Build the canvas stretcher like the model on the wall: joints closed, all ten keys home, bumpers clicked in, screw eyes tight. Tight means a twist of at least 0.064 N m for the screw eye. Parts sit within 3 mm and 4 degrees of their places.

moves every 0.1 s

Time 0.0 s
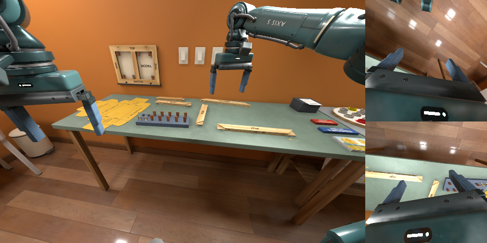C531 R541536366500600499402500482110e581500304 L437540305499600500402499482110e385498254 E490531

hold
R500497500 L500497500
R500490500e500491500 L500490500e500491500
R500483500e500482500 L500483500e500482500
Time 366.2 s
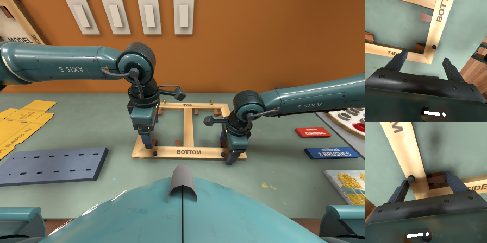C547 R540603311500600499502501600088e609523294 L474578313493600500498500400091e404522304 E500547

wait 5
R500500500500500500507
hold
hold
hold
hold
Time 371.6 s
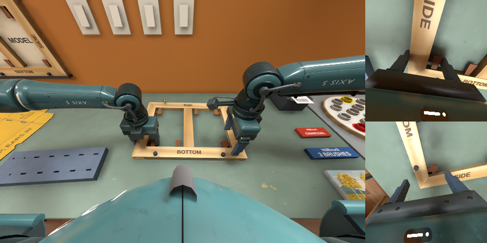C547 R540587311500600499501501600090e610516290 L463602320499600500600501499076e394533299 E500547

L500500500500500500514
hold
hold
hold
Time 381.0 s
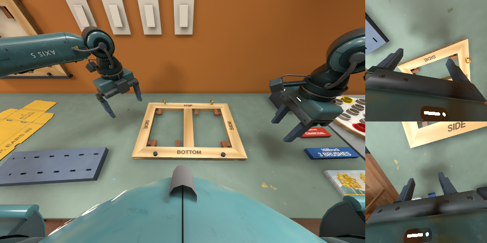C547 R574573310500600498502502600060e630523261 L445577342499600500565500576110e390522293 E500547

L513507484500537500500
L513508483500537499500
L513508484500538499500
L512508484500537500500
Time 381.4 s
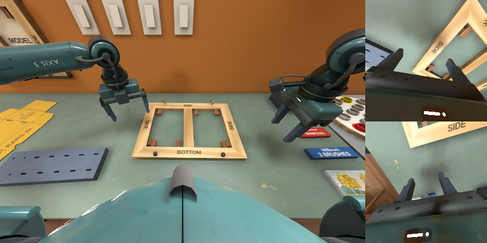C547 R574573310500600498502502600060e630523261 L451580335500600500595500531110e389524293 E500547

L513507484500537500500
L513507484500537500500e502501502
L513508484500537499500e502501502
L512508484500537499500e502501502
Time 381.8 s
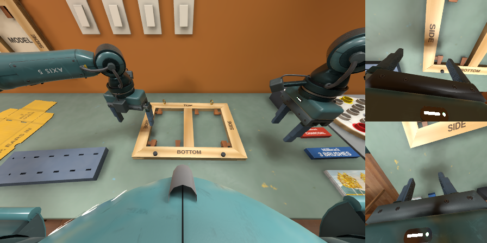C547 R574572310500600498502502600060e630523261 L456583329500600500597500477110e390525294 E500547

L512508483500537500500e503505504
L513508483501538500500e503505504
L513507484501538500500e505504505
L512507484500537500500e505503505
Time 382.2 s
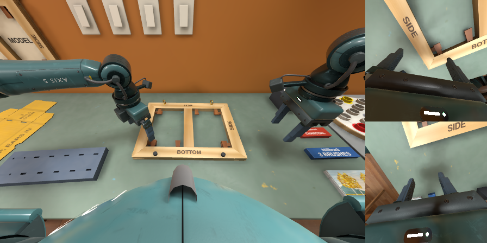C547 R574573310500600498502502600060e630523261 L461586322500600501571500430110e392526296 E500547

L512508484500537500500e504505505
L512508484500536499500e506504505
L512506486500533499500
L510505488500528500500
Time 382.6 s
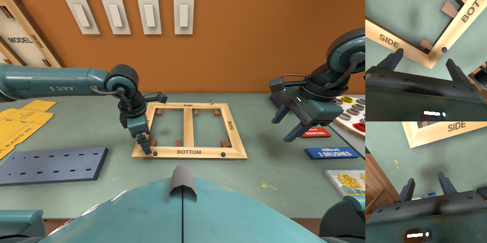C547 R574572310500600498502502600060e630523261 L466589316500600500527500404110e394528298 E500547

L508505489500524500500
L507505491500521500500
L504503495500513500500
L502501498
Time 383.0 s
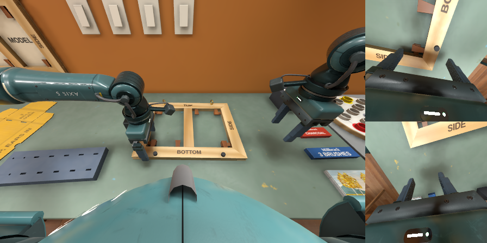C547 R574572310500600498502502600060e630523261 L469591312500600500498500400110e396529300 E500547

hold
hold
hold
L500508502500499500500
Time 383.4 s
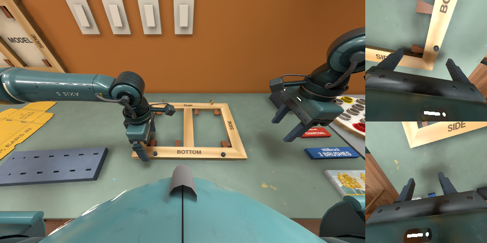C547 R574572310500600498502502600060e630523261 L469591312500600500498500400110e396529300 E500547

L500516503500499501500
L500520503500499502500
L500518501
L500517500
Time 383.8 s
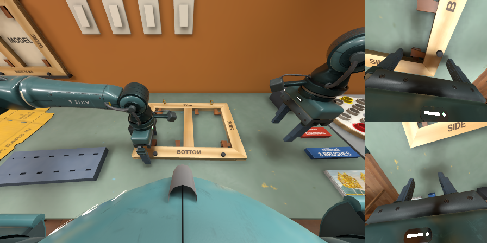C547 R574572310500600498502502600060e630523261 L469599313498600500499500400110e398533302 E500547

L500514500
L500509500
hold
hold
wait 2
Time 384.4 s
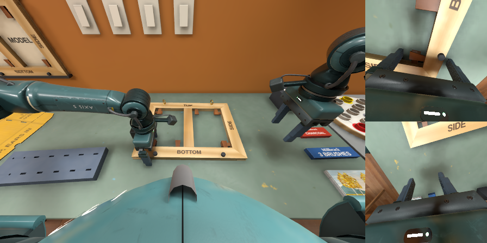C547 R574572310500600498502502600060e630523261 L469602313498600500499500400110e398535302 E500547

L500500500500500500463
hold
hold
hold
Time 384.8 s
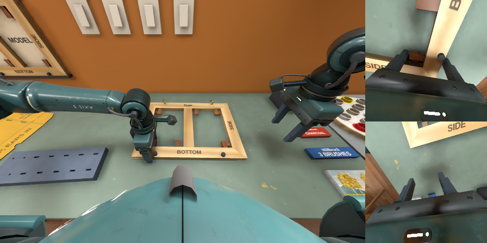C547 R574572310500600498502502600060e630523261 L469602313498600500499500400084e398535302 E500547

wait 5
L500500500500500500507
hold
hold
hold
hold
L500500500500500500514
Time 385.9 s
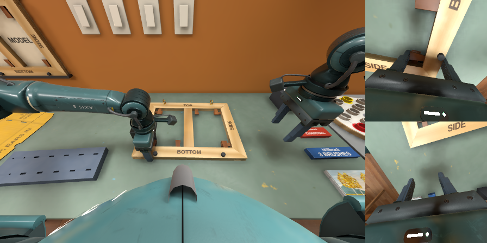C547 R574572310500600498502502600060e630523261 L469602313498600500499500400076e398535302 E500547

hold
R500500501
hold
L500494500
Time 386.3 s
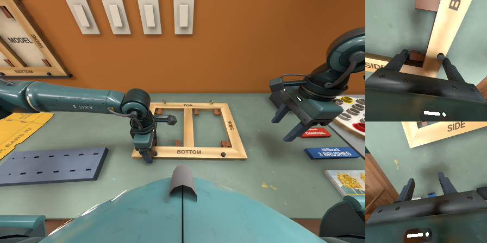C547 R574572311500600498502502600060e630523261 L469602313498600500499500400090e398535302 E500547

L500484501e499488499
L495474501
L487469500
L474466500500500500470
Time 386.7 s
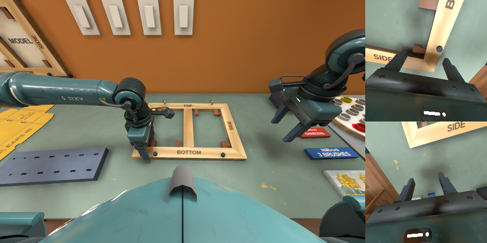C547 R574573311500600498502502600060e630523261 L468595313498600500500500400090e395530299 E500547

L459465501
L450466501
L448467501
L455471501
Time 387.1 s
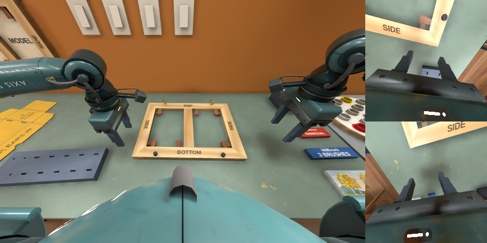C547 R574573311500600498502502600060e630523261 L448579313499600500499500400061e380526284 E500547

L467478501
L480487500
L491495500
hold
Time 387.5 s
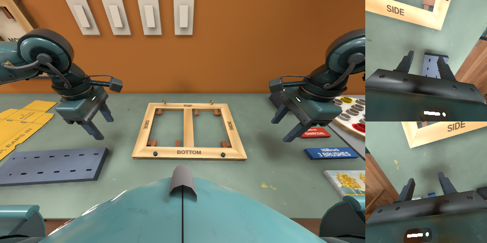C547 R574573311500600498502502600060e630523261 L439572313499600500499500400060e375526276 E500547

hold
hold
hold
hold
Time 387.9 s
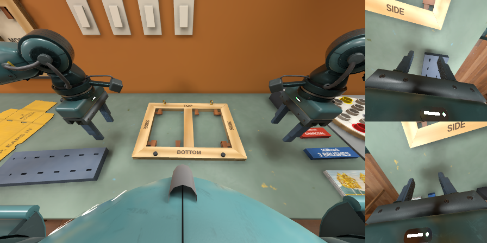C547 R574573311500600498502502600060e630523261 L438573313498600500499500400060e375526276 E500547

hold
hold
hold
